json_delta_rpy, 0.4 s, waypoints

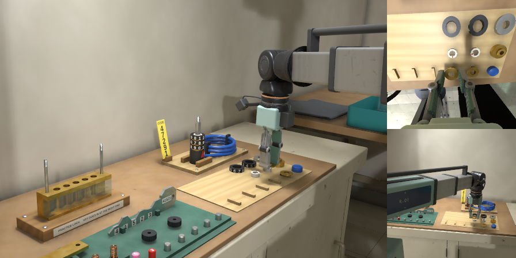R 634 -358 57, 0 0 -100, -5 -100 0, 31. Base. Camera 159 579 412, 58 -77 -27, -79 -61 4

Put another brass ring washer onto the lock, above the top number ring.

{"arm": {"position": {"x": 133.1, "y": 20.8, "z": 85.6}, "rotation": {"roll": 0.0, "pitch": -0.3, "yaw": 2.8}, "grip": 0.24}}
